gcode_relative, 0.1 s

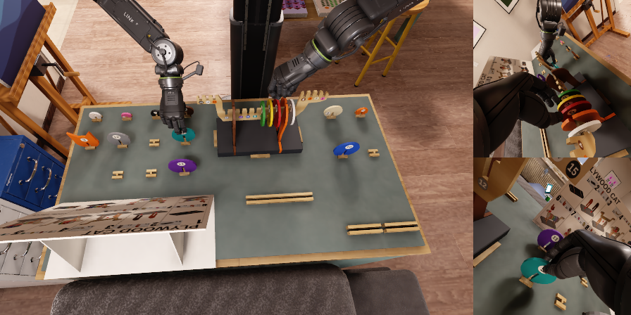R 517 -227 90, 16 2 -99, 98 9 16, 1, tips 12 33 105, 20 47 106, 5 48 106, -8 34 53, -17 33 48. L 490 47 219, 3 4 -100, -17 98 3, 15, tips 12 -25 104, 20 -53 105, 6 -53 105, -8 -33 53, -19 -33 48. Base. Camera 931 -64 710, -46 0 -89, -3 100 1

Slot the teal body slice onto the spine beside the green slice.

T1 G91 G1 X0.1 Y0.2 Z12.0 A0.0 B0.0 C2.3 S0.0
T2 G91 G1 X2.5 Y10.9 Z6.7 A-0.1 B-0.5 C4.0 S15.5
T2 M100 (ring) -0.2 -1.1 2.7
T2 M100 (little) 0.9 0.3 1.1
